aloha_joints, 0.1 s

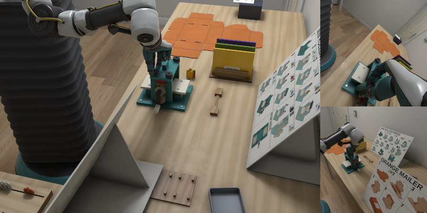R joints 35 36 71 68 -102 -74, 493 -397 137, 0 0 -100, 29 96 0, 15, tips 16 31 124, 24 60 125, 6 61 125, -10 42 56, -22 41 51. Torso joints 428. Base. Camera 522 -1348 720, -1 79 -61, 100 0 -1
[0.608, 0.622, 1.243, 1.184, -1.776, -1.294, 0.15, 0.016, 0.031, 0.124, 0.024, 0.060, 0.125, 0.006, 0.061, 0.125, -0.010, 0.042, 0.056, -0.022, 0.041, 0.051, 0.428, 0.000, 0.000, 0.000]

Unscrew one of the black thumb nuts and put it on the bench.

[0.670, 0.601, 1.162, 1.165, -1.850, -1.409, 0.15, 0.016, 0.029, 0.124, 0.024, 0.061, 0.125, 0.006, 0.062, 0.125, -0.010, 0.042, 0.057, -0.021, 0.041, 0.051, 0.427, 0.000, 0.000, 0.000]
